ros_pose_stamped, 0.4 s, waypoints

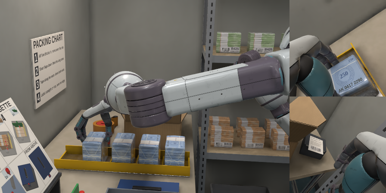R 439 -552 206, 20 -12 -97, 85 -47 24, 40, tips 21 28 153, 30 88 155, 6 88 154. L 812 64 117, -1 0 -100, -96 -28 1, 75, tips 22 -10 153, 30 -106 155, 6 -106 155. Base. Camera 107 1297 660, 36 -90 -25, -93 -37 1
right_pose: {position: {x: 0.4387, y: -0.5520, z: 0.2065}, orientation: {x: 0.855, y: 0.504, z: 0.056, w: 0.106}}
right_gripper: {position: 0.0401}
right_thumb: {thumb_x: 0.0214, thumb_y: 0.0279, thumb_z: 0.1532}
right_index: {index_x: 0.0297, index_y: 0.0884, index_z: 0.1549}
right_middle: {middle_x: 0.0059, middle_y: 0.0885, middle_z: 0.1545}
left_pose: {position: {x: 0.8124, y: 0.0635, z: 0.1167}, orientation: {x: 0.799, y: -0.602, z: -0.003, w: 0.001}}
left_gripper: {position: 0.0753}
left_thumb: {thumb_x: 0.0215, thumb_y: -0.0105, thumb_z: 0.1532}
left_index: {index_x: 0.0299, index_y: -0.1060, index_z: 0.1546}
left_middle: {middle_x: 0.0060, middle_y: -0.1063, middle_z: 0.1545}
base: {forward: 0.0000, left: 0.0000, turn_left: 0.000}

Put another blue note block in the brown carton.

right_pose: {position: {x: 0.4385, y: -0.5520, z: 0.2066}, orientation: {x: 0.855, y: 0.504, z: 0.056, w: 0.106}}
right_gripper: {position: 0.0400}
right_thumb: {thumb_x: 0.0214, thumb_y: 0.0280, thumb_z: 0.1532}
right_index: {index_x: 0.0297, index_y: 0.0877, index_z: 0.1550}
left_pose: {position: {x: 0.8116, y: 0.0630, z: 0.1169}, orientation: {x: 0.799, y: -0.602, z: -0.003, w: 0.001}}
left_gripper: {position: 0.0579}
left_thumb: {thumb_x: 0.0225, thumb_y: -0.0331, thumb_z: 0.1517}
left_index: {index_x: 0.0298, index_y: -0.0911, index_z: 0.1541}
left_middle: {middle_x: 0.0060, middle_y: -0.0995, middle_z: 0.1537}
